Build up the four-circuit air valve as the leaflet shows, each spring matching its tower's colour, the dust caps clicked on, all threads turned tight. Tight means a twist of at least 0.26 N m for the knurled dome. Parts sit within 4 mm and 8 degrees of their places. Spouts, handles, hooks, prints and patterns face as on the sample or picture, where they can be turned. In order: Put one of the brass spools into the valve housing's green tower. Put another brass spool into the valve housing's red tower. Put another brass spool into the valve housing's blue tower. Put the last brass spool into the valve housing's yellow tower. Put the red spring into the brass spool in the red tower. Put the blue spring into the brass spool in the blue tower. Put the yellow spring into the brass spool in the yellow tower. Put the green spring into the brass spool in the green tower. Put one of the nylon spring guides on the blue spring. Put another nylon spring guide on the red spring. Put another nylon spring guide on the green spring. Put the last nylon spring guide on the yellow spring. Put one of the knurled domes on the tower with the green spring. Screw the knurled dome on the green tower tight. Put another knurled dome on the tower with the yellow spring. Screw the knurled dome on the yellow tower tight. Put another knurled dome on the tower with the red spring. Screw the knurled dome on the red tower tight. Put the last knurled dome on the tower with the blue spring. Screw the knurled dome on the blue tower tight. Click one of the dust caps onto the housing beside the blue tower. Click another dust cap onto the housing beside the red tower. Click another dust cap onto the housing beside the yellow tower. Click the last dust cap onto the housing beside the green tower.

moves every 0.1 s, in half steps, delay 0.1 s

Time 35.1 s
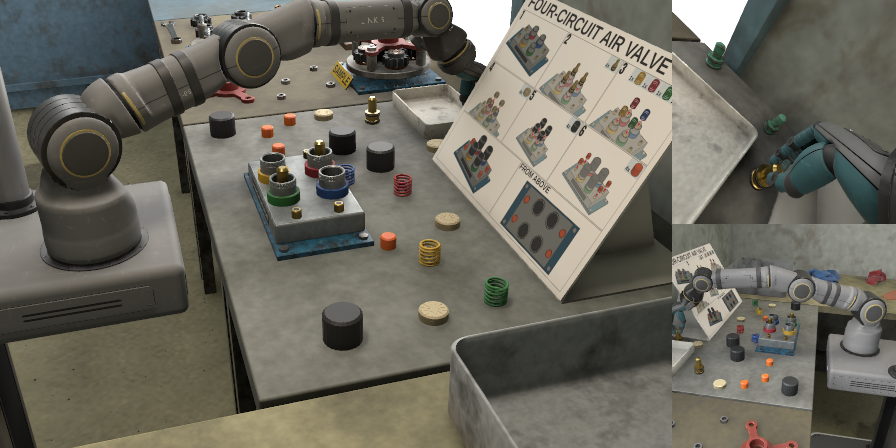C529 R559632566500600500598500518008t513526604i521545606m505548605e465587521

hold
hold
hold
R500490498
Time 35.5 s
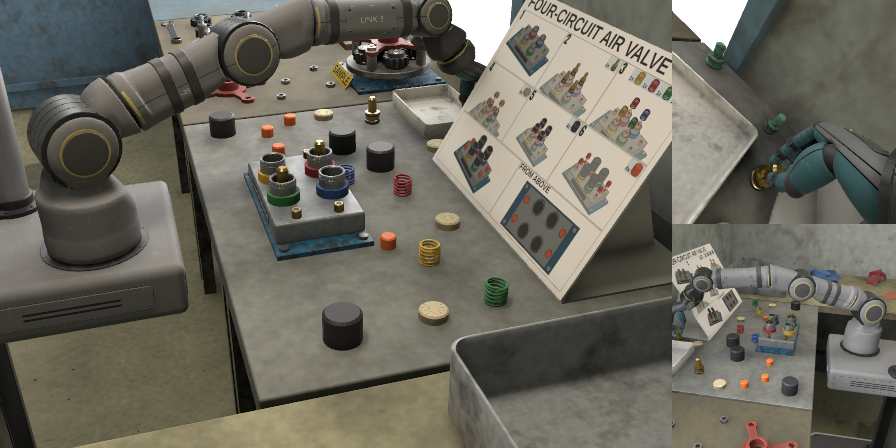C529 R559631566500600500598500518008t512526604i521545606m505548605e464586521

R498480498
R494460497500496500500
R485442495500492500500t503514496
R463426489500486500500
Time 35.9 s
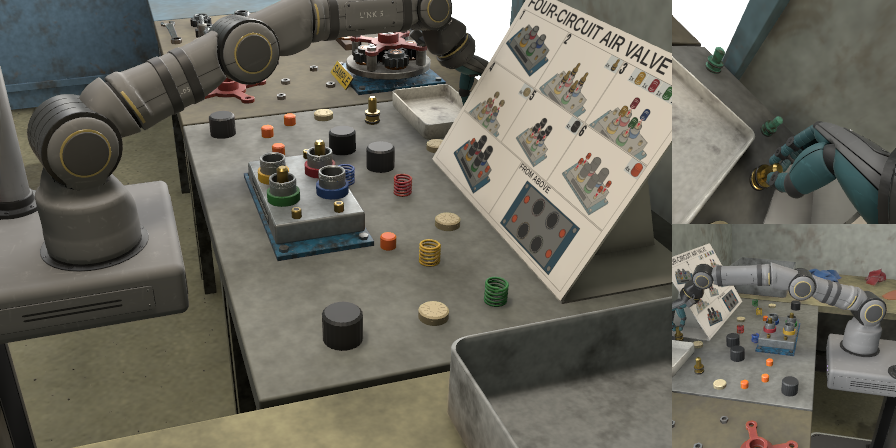C529 R558628566500600500598500519008t513526604i521545606m505548605e464585521

R438422482500482500500
R411430475500478500500
R390446469500478500500
R380462458500478500500
